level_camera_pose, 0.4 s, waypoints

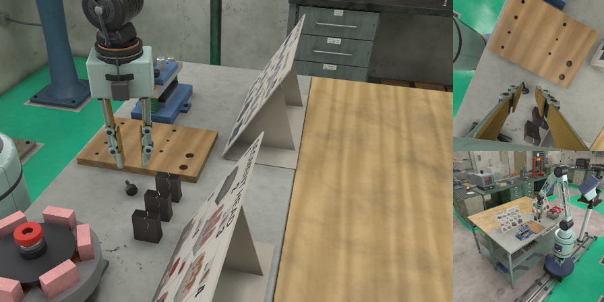R -198 572 828, 0 100 2, 100 0 10, 40. Base. Camera 1515, 1 56 83, 100 -2 0
R451643457500600502600500510040 B500500500

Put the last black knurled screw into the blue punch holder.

R451646449500600500589500545040
